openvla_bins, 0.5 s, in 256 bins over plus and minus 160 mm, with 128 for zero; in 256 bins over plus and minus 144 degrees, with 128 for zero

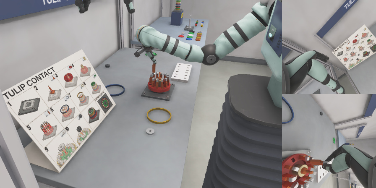R 68 -168 1050, 46 70 55, -25 -49 83, 0, tips 13 31 104, 14 48 105, 6 38 52. L -69 -176 416, -1 86 51, 99 9 -14, 81, tips 13 10 103, 18 -89 104, 3 -89 105. Base. Camera 563, 1 -86 -51

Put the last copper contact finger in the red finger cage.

119 172 137 128 129 129 0 128 128 128 128 128 128 128 128 128 128 128 128 128 128 128 255 128 128 128 128 128 128 128 128 128 128 128 128
